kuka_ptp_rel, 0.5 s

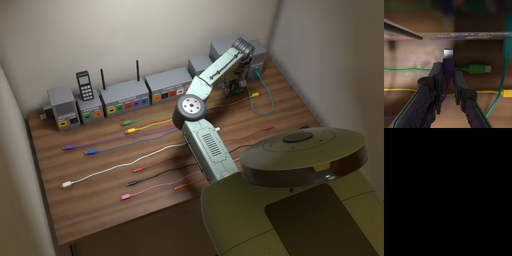R joints -13 101 94 74 -92 -84 -61, 830 -257 862, 19 -1 -98, -2 -100 0, 14. Torso joints 618. Base. Camera -181 417 2123, 54 -28 -79, -39 -92 6

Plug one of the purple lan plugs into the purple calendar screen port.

PTP_REL {A1 0.84, A2 -0.35, A3 0.40, A4 -1.69, A5 0.73, A6 0.05, A7 -0.47}
GRIP(0.0)
